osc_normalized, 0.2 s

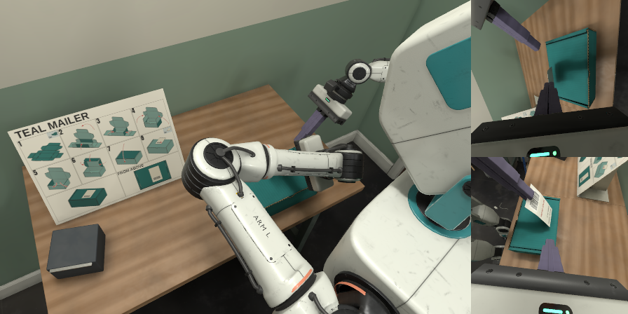R 464 -190 152, 11 56 -82, 98 -19 0, 0. L 414 -66 189, 67 -12 -73, -72 13 -69, 0. Base. Camera 93 413 890, 46 -42 -78, -63 -77 4

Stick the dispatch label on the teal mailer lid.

[0.000, 0.000, 0.000, 0.000, 0.000, 0.000, 1.00, -0.055, -0.147, -0.024, -0.017, -0.038, 0.005, 1.00, 0.000, 0.000, 0.000]
